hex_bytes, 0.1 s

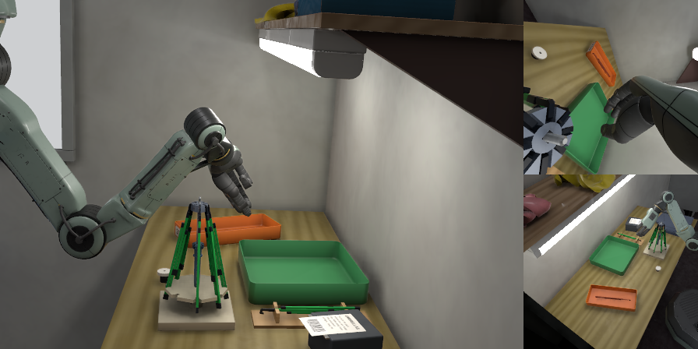R -19 405 1388, 54 84 10, -18 0 98, 24, tips 19 34 149, 31 78 150, 9 78 150, -13 48 80. Base. Camera 634, 1 23 97, 100 -6 0

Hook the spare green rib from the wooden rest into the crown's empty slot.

7C56D887980780D81EC96800800800800800800800800800800800800800800800
